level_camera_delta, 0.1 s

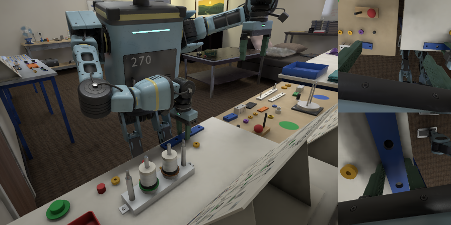R 43 447 684, 0 100 0, -66 0 76, 35. L 325 148 780, 0 100 0, -86 0 -51, 110. Base. Camera 462, -2 45 90, 100 4 0

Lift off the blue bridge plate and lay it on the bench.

R499502500500500500465 L500500500 B500500500
